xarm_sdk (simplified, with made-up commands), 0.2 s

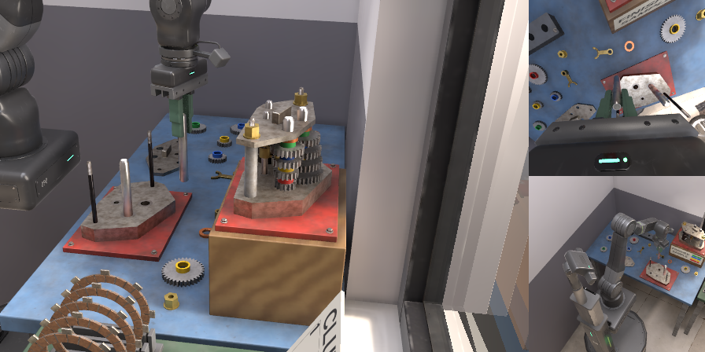R 490 -134 178, 0 0 -100, -34 -94 0, 17. Base. Camera 748 -1104 566, -10 90 -44, 99 12 3
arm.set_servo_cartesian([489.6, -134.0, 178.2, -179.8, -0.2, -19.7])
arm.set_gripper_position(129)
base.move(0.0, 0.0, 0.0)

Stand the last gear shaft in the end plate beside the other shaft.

arm.set_servo_cartesian([443.4, -163.9, 166.5, -180.1, -0.1, -19.8])
arm.set_gripper_position(0)
base.move(0.1, 0.2, 0.0)
